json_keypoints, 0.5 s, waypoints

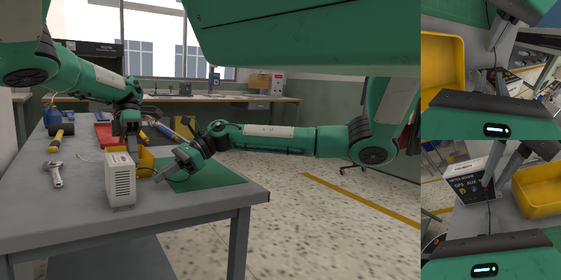R 546 -48 26, 17 85 -49, 98 -20 -2, 1. L 575 6 70, -57 11 -82, -80 15 58, 21. Base. Camera -74 249 296, 78 -58 -23, -59 -81 5
{"right": {"points": [526.2, -150.7, 85.5, 535.7, -46.3, 26.3, 556.3, -50.4, 26.0]}, "left": {"points": [642.6, -7.4, 168.5, 558.1, 9.0, 82.3, 591.4, 2.8, 58.4]}, "base": [0.0, 0.0, 0.000]}

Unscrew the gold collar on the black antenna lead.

{"right": {"points": [526.0, -150.6, 85.4, 536.1, -46.3, 26.1, 555.7, -50.3, 25.8]}, "left": {"points": [636.2, -7.0, 164.1, 553.0, 9.3, 77.0, 583.9, 3.5, 54.9]}, "base": [0.1, -0.1, 0.000]}
